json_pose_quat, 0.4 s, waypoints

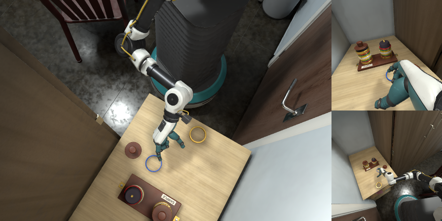R 461 -518 75, 69 -8 -72, -11 -99 0, 59, tips 15 -3 125, 15 97 125, 6 44 74, -10 40 66, -21 39 60. Base. Camera 516 -596 1080, -19 15 -97, 59 81 1
{"arm": {"position": [0.461, -0.518, 0.075], "rotation": [0.021, 0.926, -0.052, 0.374], "gripper": 0.059, "thumb": [0.015, -0.003, 0.125], "index": [0.015, 0.097, 0.125], "middle": [0.006, 0.044, 0.074], "ring": [-0.010, 0.040, 0.066], "little": [-0.021, 0.039, 0.060]}, "base": [0.000, 0.000, 0.000]}

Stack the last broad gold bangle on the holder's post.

{"arm": {"position": [0.452, -0.390, 0.045], "rotation": [-0.038, 0.923, 0.093, 0.372], "thumb": [0.015, -0.004, 0.125], "middle": [0.006, 0.044, 0.073], "little": [-0.021, 0.040, 0.059]}}
